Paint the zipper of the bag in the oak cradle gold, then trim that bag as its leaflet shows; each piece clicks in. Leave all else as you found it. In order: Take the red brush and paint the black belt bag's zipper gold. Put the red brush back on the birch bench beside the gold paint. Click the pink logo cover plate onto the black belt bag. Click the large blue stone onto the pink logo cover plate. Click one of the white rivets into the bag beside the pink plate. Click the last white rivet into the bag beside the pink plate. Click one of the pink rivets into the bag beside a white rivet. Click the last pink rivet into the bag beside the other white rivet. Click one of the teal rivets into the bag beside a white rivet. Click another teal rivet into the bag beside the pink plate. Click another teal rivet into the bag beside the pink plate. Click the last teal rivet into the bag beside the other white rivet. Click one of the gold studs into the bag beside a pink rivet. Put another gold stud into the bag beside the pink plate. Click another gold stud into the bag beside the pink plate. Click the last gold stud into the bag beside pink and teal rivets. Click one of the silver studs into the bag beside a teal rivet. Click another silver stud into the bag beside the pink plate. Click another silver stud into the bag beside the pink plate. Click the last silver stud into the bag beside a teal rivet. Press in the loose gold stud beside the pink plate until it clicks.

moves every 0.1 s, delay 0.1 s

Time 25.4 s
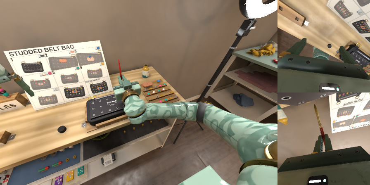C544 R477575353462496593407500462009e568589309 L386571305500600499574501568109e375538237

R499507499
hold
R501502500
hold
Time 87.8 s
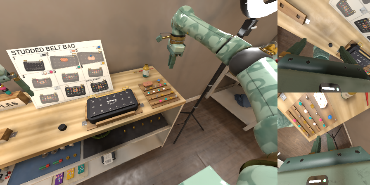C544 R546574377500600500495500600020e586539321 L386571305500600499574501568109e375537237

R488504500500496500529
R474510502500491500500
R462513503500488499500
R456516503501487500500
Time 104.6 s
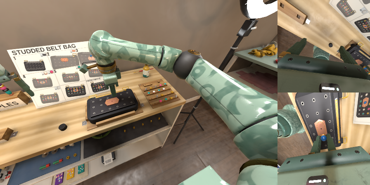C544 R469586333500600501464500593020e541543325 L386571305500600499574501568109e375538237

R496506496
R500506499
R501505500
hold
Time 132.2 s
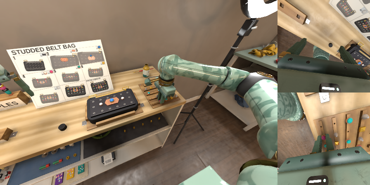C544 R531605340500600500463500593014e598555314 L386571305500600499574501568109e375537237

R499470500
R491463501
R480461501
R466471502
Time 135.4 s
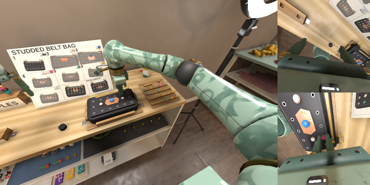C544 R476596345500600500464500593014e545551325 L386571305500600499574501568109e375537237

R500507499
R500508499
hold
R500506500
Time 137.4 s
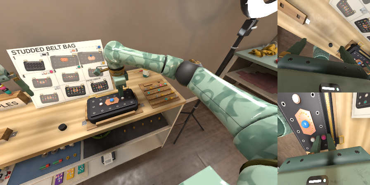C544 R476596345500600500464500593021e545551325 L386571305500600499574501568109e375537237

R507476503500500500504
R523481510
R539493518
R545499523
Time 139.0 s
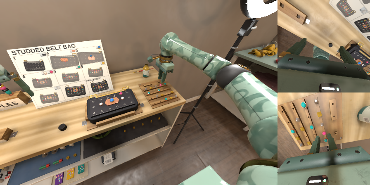C544 R537599375500600499463500593025e583555321 L386571305500600499574501568109e375537237

R501510500
hold
hold
hold
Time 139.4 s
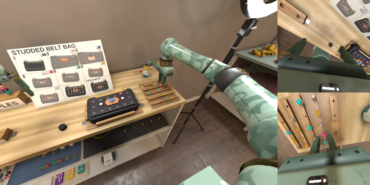C544 R537602375500600500463500593025e583556321 L386571305500600499574501568109e375537237

R500506499
R500513499
R500513499
R500510499
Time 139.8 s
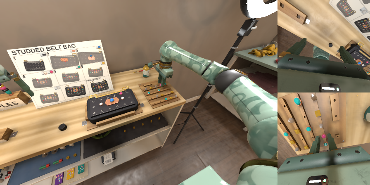C544 R537606375500600500463500593025e583558320 L386571305500600499574501568109e375537237

R500505499
hold
hold
R500500500500500500482
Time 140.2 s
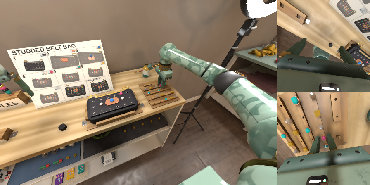C544 R537608375500600500463500593025e583559320 L386571305500600499574501568109e375537237

hold
hold
hold
hold
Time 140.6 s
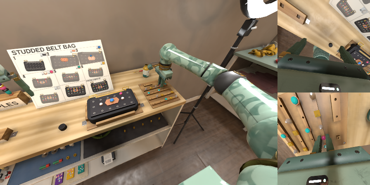C544 R537608375500600500463500593014e583559320 L386571305500600499574501568109e375537237

hold
R500494499
R500486499
R501476500
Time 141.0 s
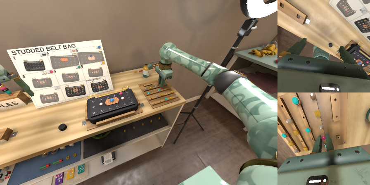C544 R537605375500600500463500593014e583558320 L386571305500600499574501568109e375537237

R499468499
R490461494
R480460489
R467471484
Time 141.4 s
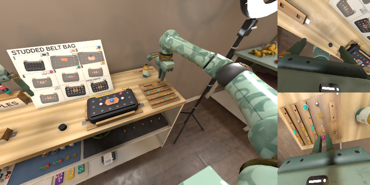C544 R532589373500600500464499593014e582550322 L386571305500600499574501568109e375537237

R457485480
R452495477
R452498477
R452499476
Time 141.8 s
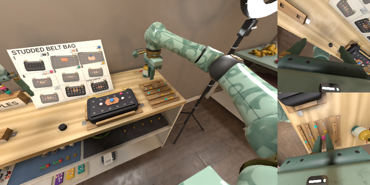C544 R515586365500600500464500593014e574547324 L386571305500600499574501568109e375537237

R451499476
R452499477e464500503
R452500476
R452500476
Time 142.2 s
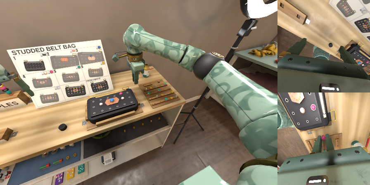C544 R490586353500600500464500593014e556545326 L386571305500600499574501568109e375538237

R452499477
R451499477500500500500
R452499477
R452499477
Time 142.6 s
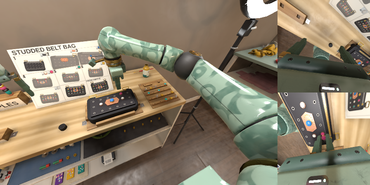C544 R472586345501600500464501593014e542544325 L386571305500600499574501568109e375538237

R454500478
R462504482
R473508487
R486509493
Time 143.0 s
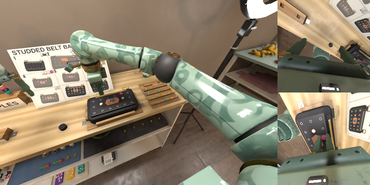C544 R452588336501600500464500593014e521543318 L386571305500600499574501568109e375538237

R496507498
R500506500
R501505500
hold
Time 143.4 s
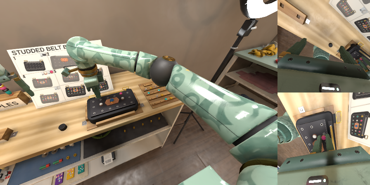C544 R451591335500600500464500593014e520545317 L386571305500600499574501568109e375538237

hold
hold
R501504500
R502509501
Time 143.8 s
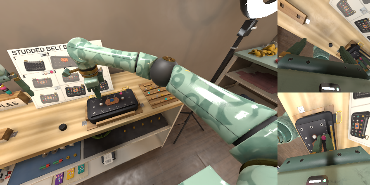C544 R451592335500600500464500593014e520546317 L386571305500600499574501568109e375538237

R502510501
R501508500
R500506499
R500504499
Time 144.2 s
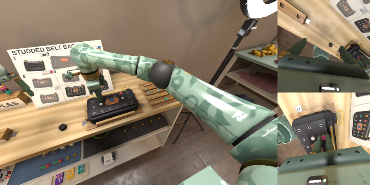C544 R451596335500600500464500593014e521548317 L386571305500600499574501568109e375538237

R501502500
hold
hold
hold
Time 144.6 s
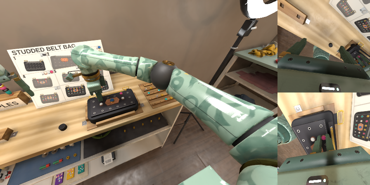C544 R451596336500600500464500593014e521548317 L386571305500600499574501568109e375538237

R500504499
R500508499
R500507500
R500508500
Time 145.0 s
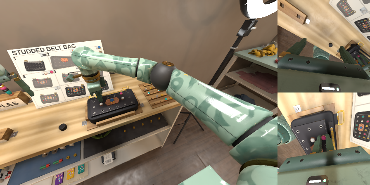C544 R451597336500600501464499593014e520549317 L386571305500600499574501568109e375538238

hold
R501507500
R501502500
R501498500
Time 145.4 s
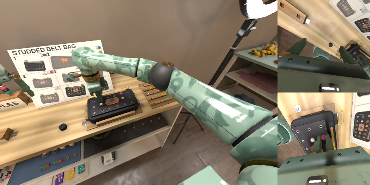C544 R451597336500600500464500593014e521549317 L386571305500600499574501568109e375538238

R500497500
hold
R500497499
hold
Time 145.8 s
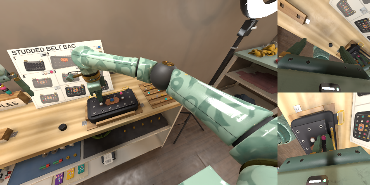C544 R451597335500600500464500593014e521549317 L386571305500600499574501568109e375538237

hold
hold
R501500500
R501501500500500500510
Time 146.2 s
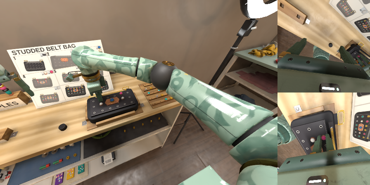C544 R451597335500600500464500593014e521549317 L386571305500600499574501568109e375538237

R500500500500500500507
hold
R500500499
R501500499
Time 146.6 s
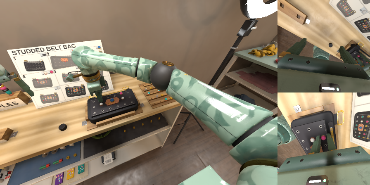C544 R451597336500600500464500593021e521549317 L386571305500600499574501568109e375538237

hold
hold
hold
R502486500
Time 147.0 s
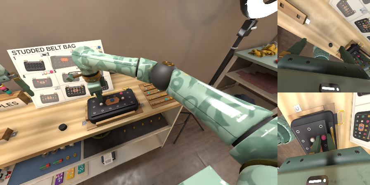C544 R451597336500600500464500593021e521549317 L386571305500600499574501568109e375538237

R507475501500501500504
R517480505500503500500
R526492508500506500500
R528498509500512500500
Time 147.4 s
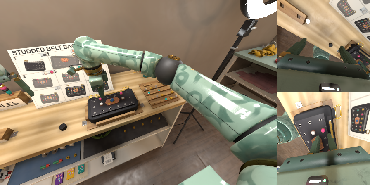C544 R458590338500600501468499595025e528545321 L386571305500600499574501568109e375538237

R526499508499517500500
R525500507499518499500
R525500507500518499500e523500506
R524500507500518500500
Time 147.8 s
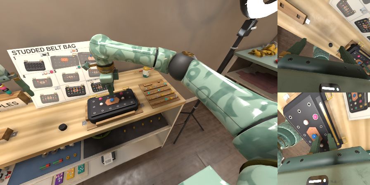C544 R468590341500600500491500600025e536544324 L386571305500600499574501568109e375538237

R524500507499519500500
R524500507499519500500
R525500507500518499500
R525499507500518499500
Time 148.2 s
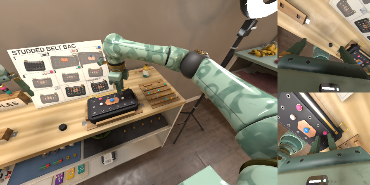C544 R479590344500600500520500598025e547543326 L386571305500600499574501568109e375538237

R524499507500518500500
R524500507500518500500
R524500508499518500500
R524500508499519500500
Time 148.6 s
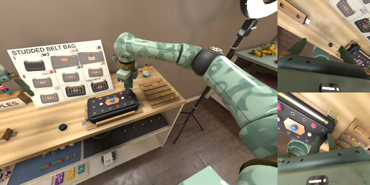C544 R489590347500600501546500589025e557541327 L386571305500600499574501568109e375538237

R525499507500519500500
R525499507500518499500
R524500507500518499500
R524500507500518500500
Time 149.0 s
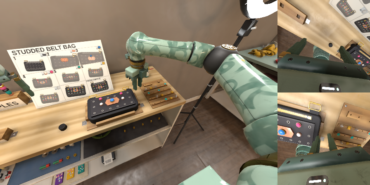C544 R501590351500600500572500570025e568539326 L386571305500600499574501568109e375538237

R524500508500518500500
R523501507500519500500
R520504506499518500500
R517508505499515500500
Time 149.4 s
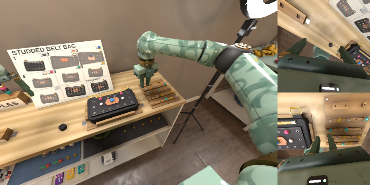C544 R510591354500600500587500549025e575538324 L386571305500600499574501568109e375538237

R515513504500512500500
R511518503500507500500
R507522502
R503517501
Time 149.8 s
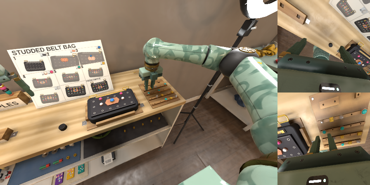C544 R516599356500600499593500536025e580542323 L386571305500600499574501568109e375538237

R501510500
R500504499
hold
hold
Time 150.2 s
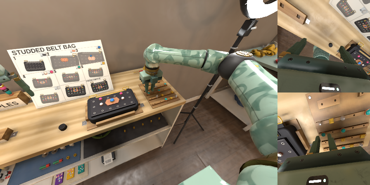C544 R516602356500600500593500536025e580543323 L386571305500600499574501568109e375538237

R500506499
R499512499
R499513500
R500510500
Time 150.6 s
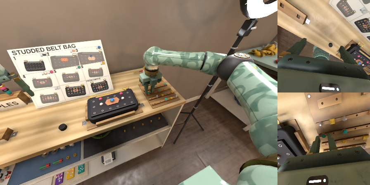C544 R516606356500600500593500536025e580545323 L386571305500600499574501568109e375538237

hold
R500501499
hold
R500500499500500500482
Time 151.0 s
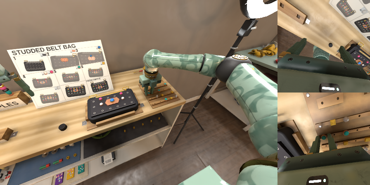C544 R516608356500600500593500536025e579546323 L386571305500600499574501568109e375538237

hold
hold
hold
R501499500
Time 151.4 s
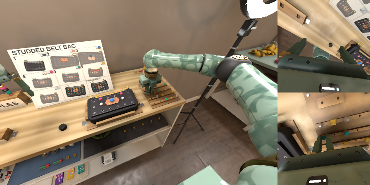C544 R516608356500600500593500536014e579546323 L386571305500600499574501568109e375538237

hold
hold
hold
R500494499
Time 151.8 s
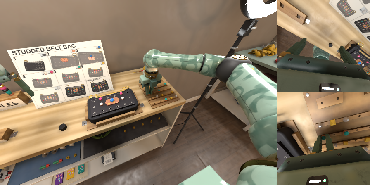C544 R516608356500600500593500536014e580546323 L386571305500600499574501568109e375538237

R500487499
R500478500
R499470499
R492462495
